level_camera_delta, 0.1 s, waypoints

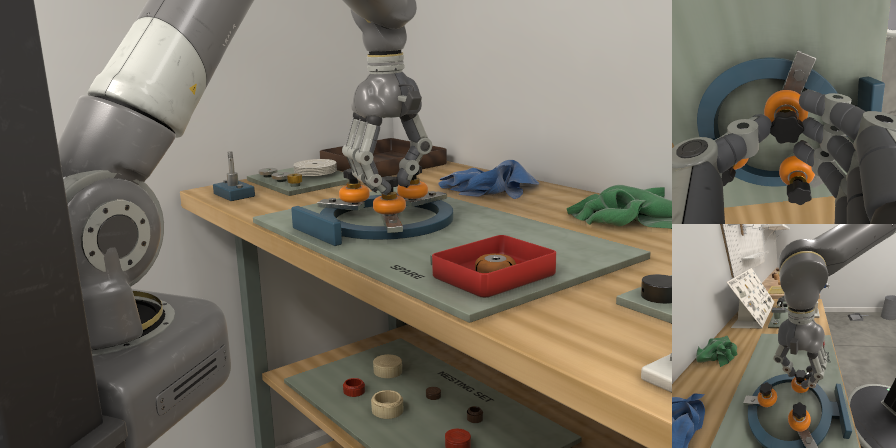R 76 285 1229, 0 100 0, -94 0 -34, 30, tips 0 -25 175, 30 23 177, 0 28 178, -30 23 177. Base. Camera 390, -2 28 96, 100 6 0

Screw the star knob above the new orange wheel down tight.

R499500499500549500485t500504499i500498500m500493499r500499500 B501500500
